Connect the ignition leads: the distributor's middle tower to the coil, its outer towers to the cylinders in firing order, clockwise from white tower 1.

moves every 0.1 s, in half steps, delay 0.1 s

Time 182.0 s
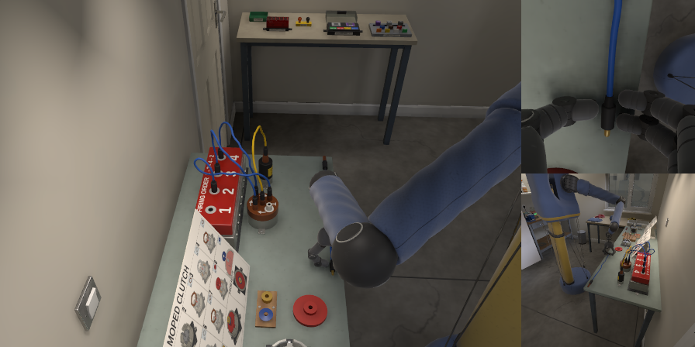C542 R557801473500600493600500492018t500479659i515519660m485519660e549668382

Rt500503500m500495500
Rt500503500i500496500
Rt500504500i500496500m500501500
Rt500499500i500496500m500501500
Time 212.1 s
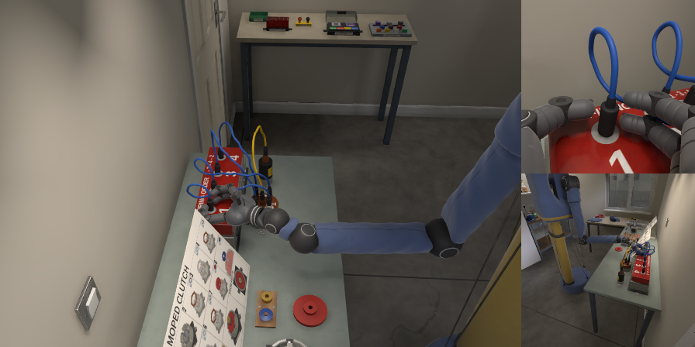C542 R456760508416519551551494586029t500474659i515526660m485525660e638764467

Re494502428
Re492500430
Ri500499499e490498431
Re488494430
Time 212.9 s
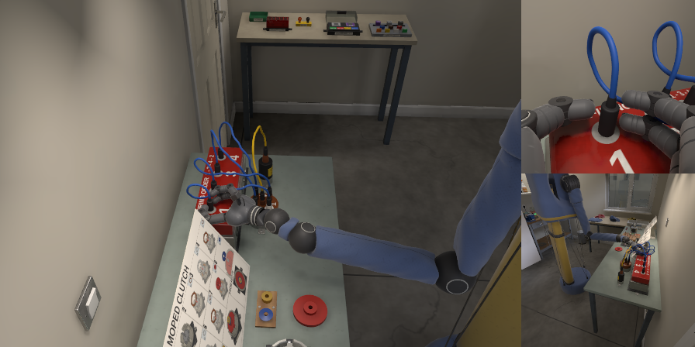C542 R456760508416519551551494586028t500474659i515525660m485525660e634762435

Re476482436
Re475480437
Re473480439
Rm500502501e470478440
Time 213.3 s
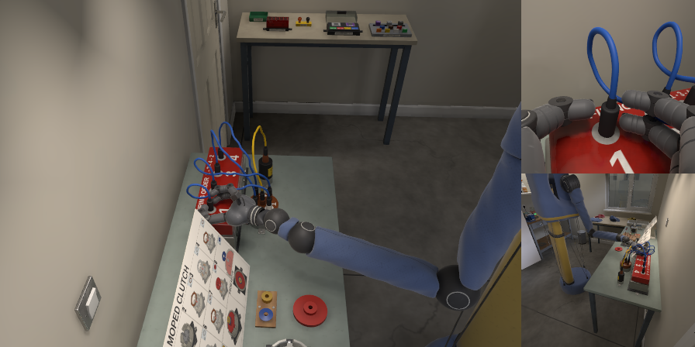C542 R456760508416519551551494586028t500474659i515525660m485525660e630758421

Re468474442
R502494501e468472444
Re465470445
Rm500501500e464470449
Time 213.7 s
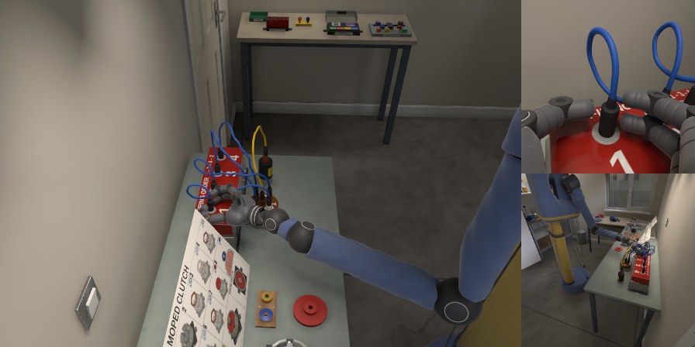C542 R456760508416519551551494586029t500474659i515525660m485525660e624752407

Re462466450
Ri500501500e461466452
Ri500501500e459464454
Ri500500499e458462458
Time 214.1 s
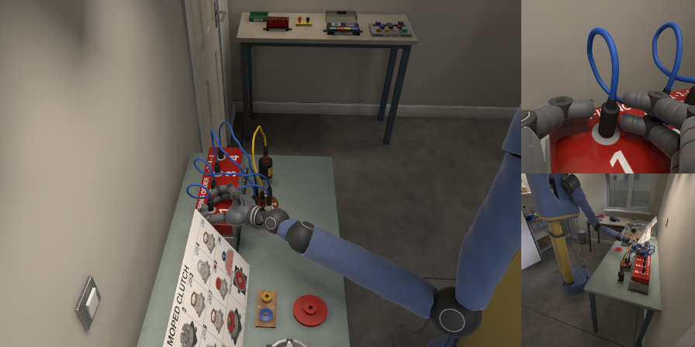C542 R456760508416519551551494586029t500474659i515525660m485526660e616745396

Ri500499500e457460459
Re456460463
Re454458465
Re451456466
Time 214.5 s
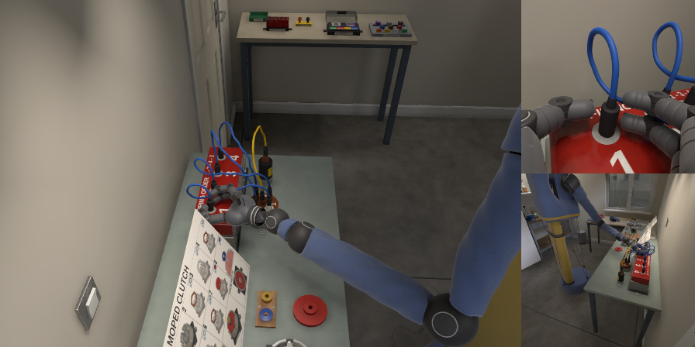C542 R456760508416519551551494586029t500474659i515525660m485526660e608736387

Re452454471
R501494502m500500499e451454474
Re450452476
Re450452478
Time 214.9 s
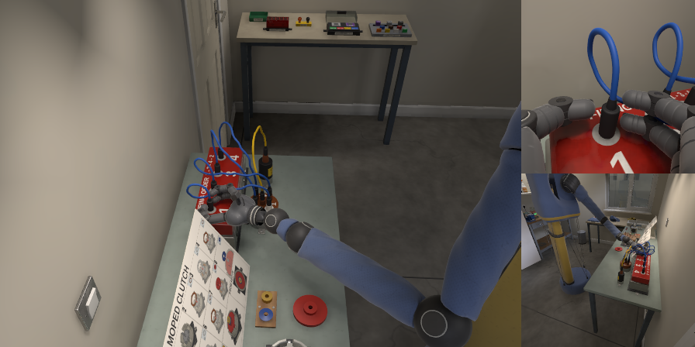C542 R456760508416519551551494586029t500474659i515525660m485525660e598725380

Re449450482
Rm500500501e448450486
R509496498t500496500i500503500m500504501e466466489
R525498492i500504500m500505501e505498491
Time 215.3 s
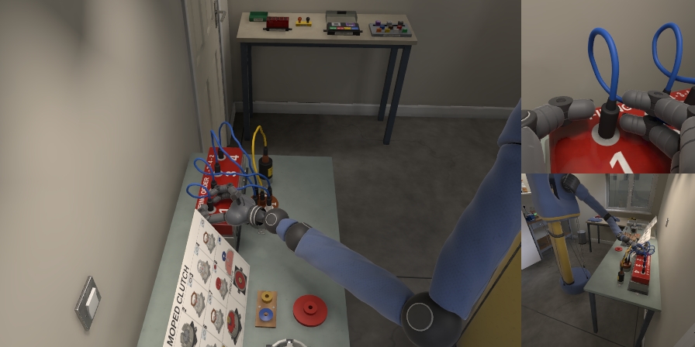C542 R456760508416519551551494586030t500473659i515525660m485525660e589716375

R543496487t500497500i500504500m500505501e531510485
R563494480499500502500i500503500m500504500e542506474
R582490472499500502500e554502463
R602490461i500502500e571500451
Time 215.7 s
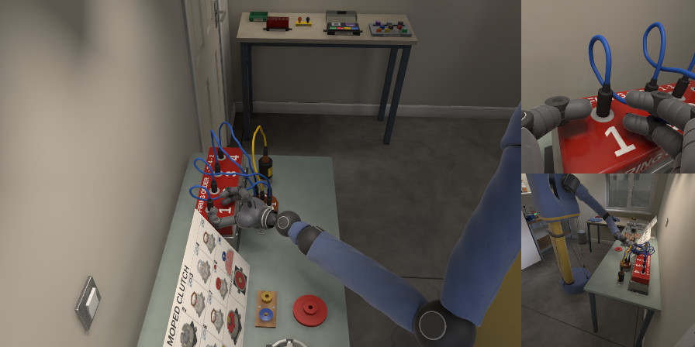C542 R469759503416519551551495586037t500470659i515528660m485530660e599717368

R617490459e583496446
R620488456i500501500m500499500e591494448
R619488457497500495500i500499500m500498500e585484446
R618486463489498480500e564462440
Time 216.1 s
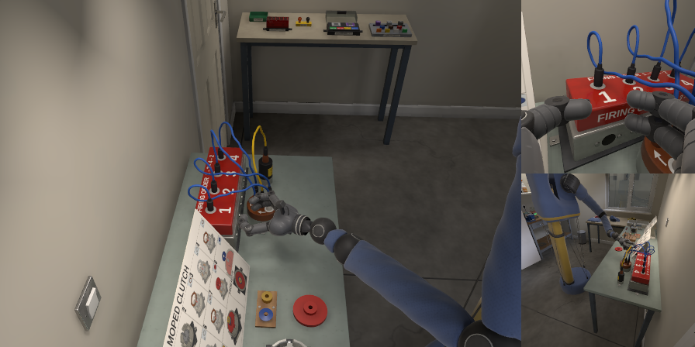C542 R495757493416521550550495586038t500470659i515530660m485530660e619714355

R620486470480496468500e537442440
R623488475476496458500m500499500e509428442
R617494480474498458500e484422450
R602500484476502467500e469424461
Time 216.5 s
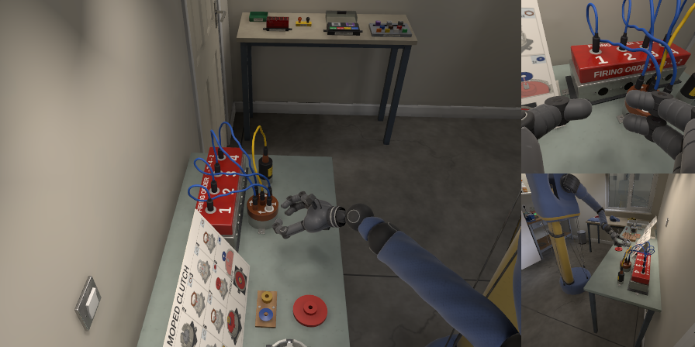C542 R522756487425551541546496589036t500470659i515529660m485529660e624701343

R581504493481506476500e454426469
R558508499488510484500e444426477
R535508501492510492500e454444486
R519504499495506495500e471466492
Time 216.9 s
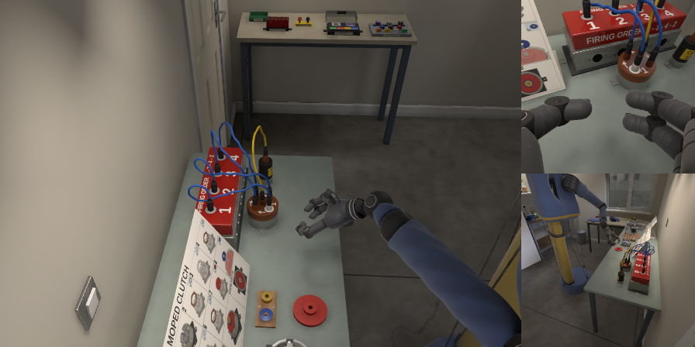C542 R535758485434564539551500586036t500470659i515529660m485529660e618690339

hold
hold
hold
hold
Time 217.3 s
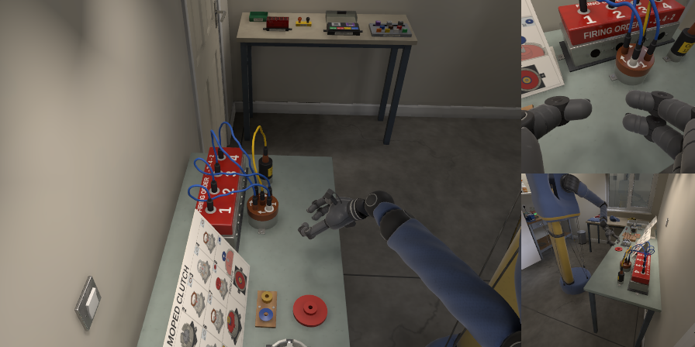C542 R535758485435565539551499586036t500470659i515529660m485529660e617688338

R501498502
hold
R503500503
hold
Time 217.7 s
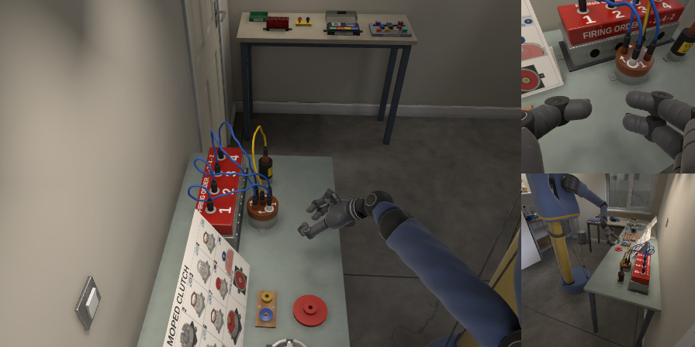C542 R535759485435565539551499586036t500470659i515529660m485529660e616688338

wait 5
R502496501
hold
hold
hold
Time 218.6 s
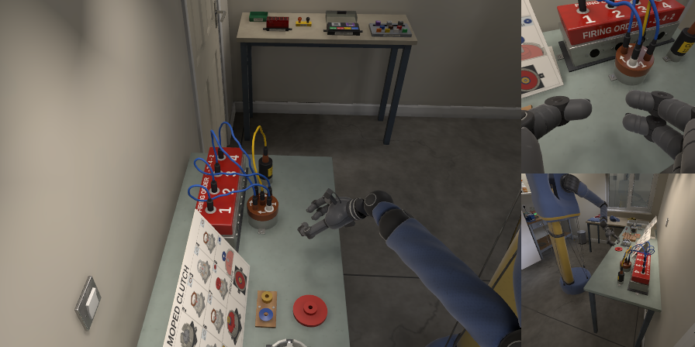C542 R535759485435565539551499586036t500470659i515529660m485529660e616688338

hold
hold
hold
hold
